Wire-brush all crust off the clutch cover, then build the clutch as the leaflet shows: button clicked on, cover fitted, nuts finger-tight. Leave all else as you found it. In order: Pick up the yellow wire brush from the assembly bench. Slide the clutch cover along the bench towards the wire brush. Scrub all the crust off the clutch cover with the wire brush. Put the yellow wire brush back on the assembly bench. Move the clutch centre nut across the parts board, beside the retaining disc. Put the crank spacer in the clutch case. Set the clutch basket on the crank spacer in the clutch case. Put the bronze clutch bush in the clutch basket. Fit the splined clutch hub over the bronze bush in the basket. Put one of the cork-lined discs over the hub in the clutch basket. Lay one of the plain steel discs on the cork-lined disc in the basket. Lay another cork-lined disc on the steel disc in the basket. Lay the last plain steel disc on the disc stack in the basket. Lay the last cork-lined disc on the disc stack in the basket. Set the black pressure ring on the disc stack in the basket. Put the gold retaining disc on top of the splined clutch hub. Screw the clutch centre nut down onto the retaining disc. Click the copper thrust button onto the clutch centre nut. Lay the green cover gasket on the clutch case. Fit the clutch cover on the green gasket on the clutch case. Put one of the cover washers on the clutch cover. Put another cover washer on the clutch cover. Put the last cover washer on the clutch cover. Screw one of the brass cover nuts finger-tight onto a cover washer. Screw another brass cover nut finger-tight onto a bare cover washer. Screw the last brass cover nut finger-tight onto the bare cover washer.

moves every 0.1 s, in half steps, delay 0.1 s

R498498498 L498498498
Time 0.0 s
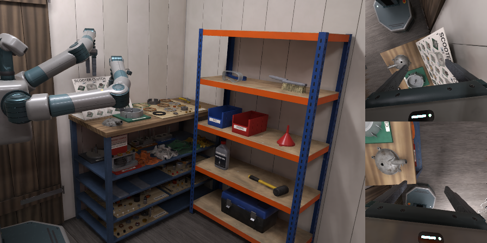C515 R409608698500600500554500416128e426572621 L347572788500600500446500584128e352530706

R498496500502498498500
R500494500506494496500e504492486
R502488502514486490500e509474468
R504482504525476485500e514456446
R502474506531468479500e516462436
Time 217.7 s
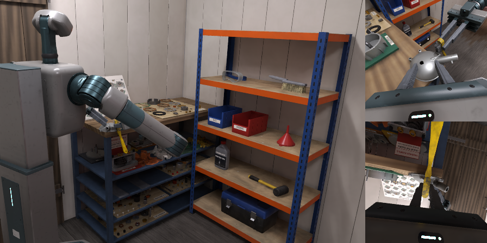C515 R406638707430529566432504427021e497621590 L387638720575565511514500401058e258561714

R502532498
R490480508
R482446513
R479438515
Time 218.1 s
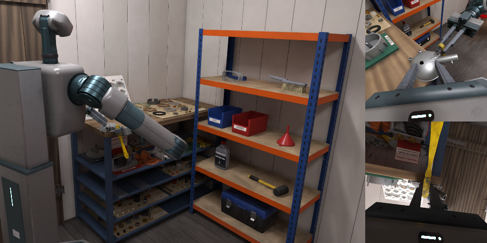C515 R407644706431529566432503427021e496623588 L387638720575565511514500401058e258561714

R488476508
R500522498e500502498
R508556490
R510564490
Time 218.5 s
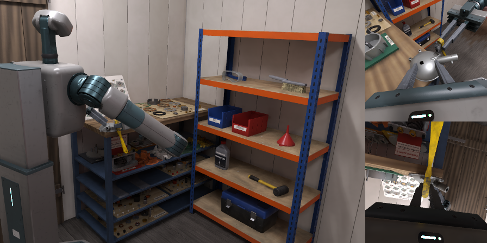C515 R406638707430529566432504427021e497621590 L387638720575565511514500401058e258561714

R502526500
R490478508
R482444513
R479438515
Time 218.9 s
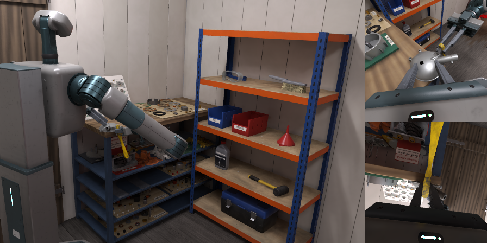C515 R407644706431529566432503427021e497622589 L387638720575565511514500401058e258561714

R488476508
R500522498
R508556490
R510564490
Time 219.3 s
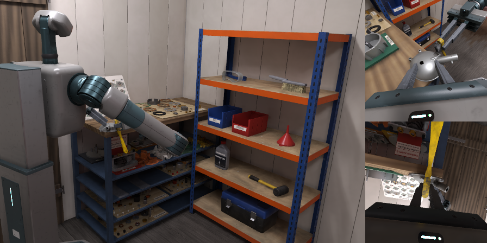C515 R406638707430529566432504427021e497620591 L387638720575565511514500401058e258561714

R502528500
R490478508
R482444513e507478530
R479436515
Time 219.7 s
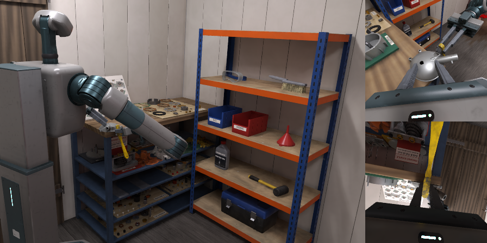C515 R407644706431529566432503427021e497622589 L387638720575565511514500401058e258561714

R490476508
R498518498
R502532496
R500524498
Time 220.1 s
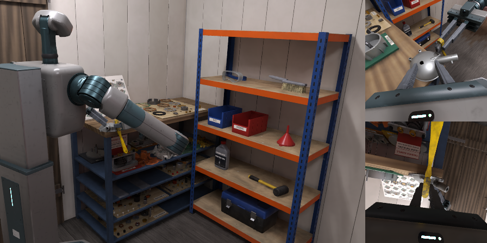C515 R406638707430529566432504426021e498619591 L387638720575565511514500401058e258561714

hold
hold
hold
R502528498
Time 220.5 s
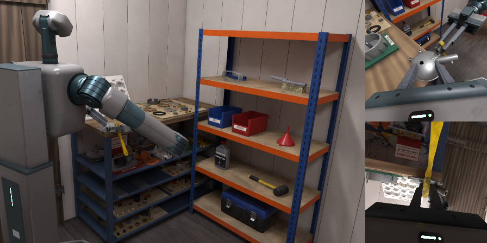C515 R406641706430529566432504427021e498620590 L387638720575565511514500401058e258561714

R506544496
R500522500
R492482504
R498466498
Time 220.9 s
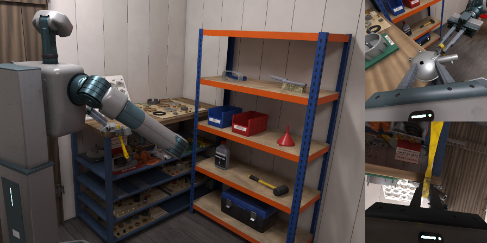C515 R408645706431529566432504427021e497622588 L387638720575565511514500401058e258561714

R510472490498498498500
R524488493494488500500
R528494503488478500500
R525500517482466501500
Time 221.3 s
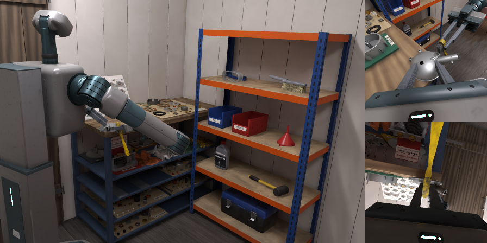C515 R409641705428531562435502424021e500618589 L387638720575565511514500401058e258562714

R521500523480462501500
R511500524482464501500
R501504524486472502500
R489508520492482500500
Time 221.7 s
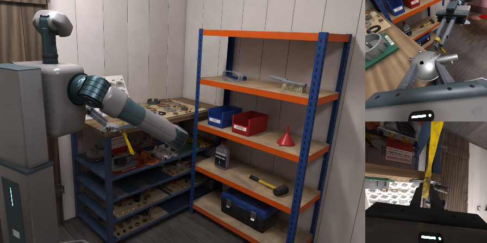C515 R413641709416536541454492412021e497615600 L387638720575565511514500401058e258562714

R481508515
R477482515
R477458517
R488478508
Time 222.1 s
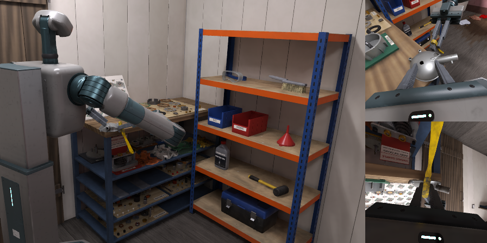C515 R410640712414538535459490410021e494614608 L387638720575565511514500401058e258562714

R502526492
R515566478
R517576475
R504532490
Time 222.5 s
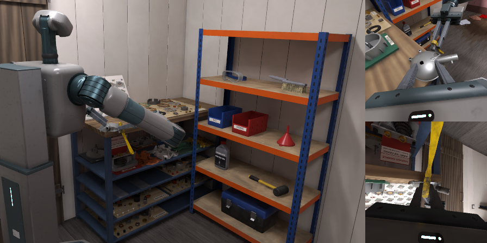C515 R411644711414537535459490410021e494615607 L387638720575565511514500401058e258561714

R490480508
R477440523
R475430525
R486470512
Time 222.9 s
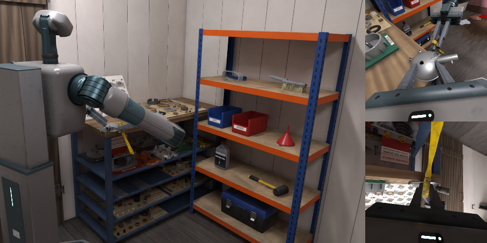C515 R410641712414538535458490410021e494615607 L387638720575565511514500401058e258561714

R500524492
R513564478
R515576474
R504532488
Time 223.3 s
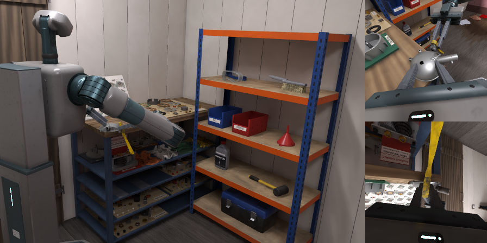C515 R411644711414537535459490410021e494615607 L387638720575565511514500401058e258561714

R490480508
R477440523
R475430525
R486470512
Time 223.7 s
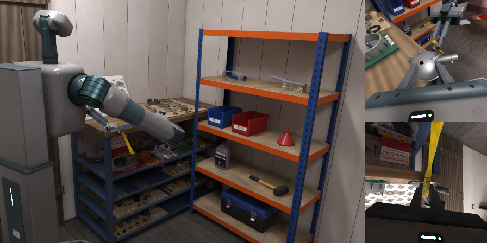C515 R410641712414538535459490410021e494615607 L387638720575565511514500401058e258561714

R500522492
R515564478
R517576475
R504532490
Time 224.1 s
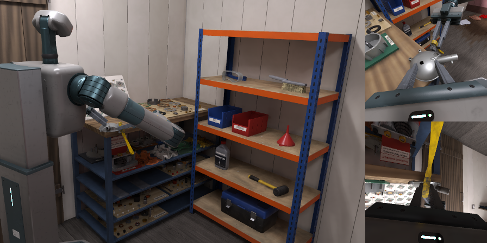C515 R411644711414537535459490409021e494615607 L387638720575565511514500401058e258561714

R488480508
R477440523
R475430525
R486470512
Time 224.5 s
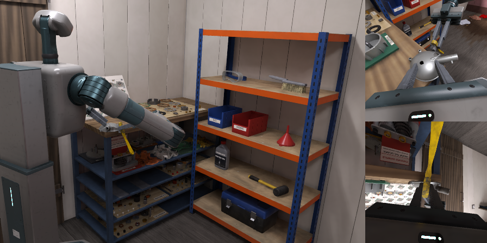C515 R410641712414538535459490410021e493615607 L387638720575565511514500401058e258561714

R500522492
R513562478
R517574475
R504532490
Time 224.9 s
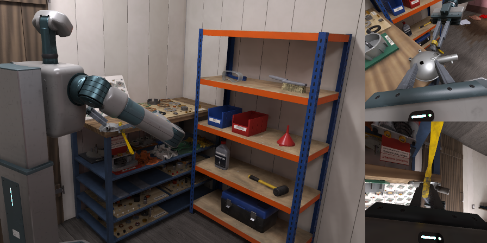C515 R411644711414537535459490409021e493616607 L387638720575565511514500401058e258561714

R492484508
R494460510
R508468500
R522482489500498504500
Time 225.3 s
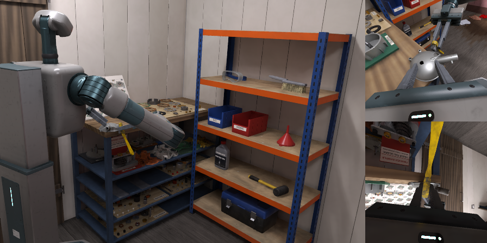C515 R411643711414538535459490409021e493616606 L387638720575565511514500401058e258561714

R529484483500496510500
R515492480497488518500
R499498480497482526500
R485504481497478532500
